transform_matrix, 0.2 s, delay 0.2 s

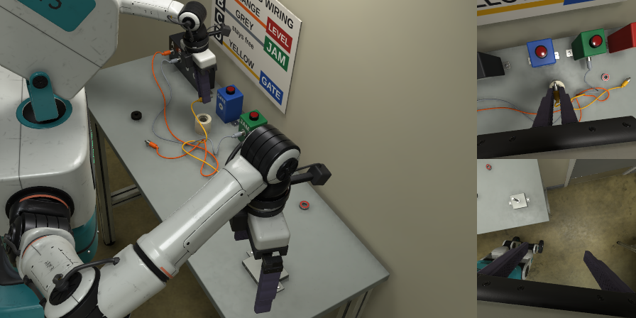R 383 -385 1273, 0 0 -100, 0 -100 0, 128. L 462 394 983, 14 -7 -99, 27 -96 11, 14. Base. Camera 181 -892 2062, 21 67 -71, 97 -22 8
right matrix: 1.000 0.000 0.003 0.383 0.000 -1.000 0.001 -0.385 0.003 -0.001 -1.000 1.273; gripper: 0.128
left matrix: 0.953 0.265 0.143 0.462 0.277 -0.958 -0.069 0.394 0.119 0.105 -0.987 0.983; gripper: 0.014
base: 0.000 0.000 0.000

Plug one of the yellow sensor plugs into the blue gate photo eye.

right matrix: 1.000 -0.001 0.001 0.383 -0.001 -1.000 0.002 -0.386 0.001 -0.002 -1.000 1.273
left matrix: 0.938 0.315 0.147 0.482 0.327 -0.943 -0.061 0.416 0.119 0.105 -0.987 0.927; gripper: 0.000
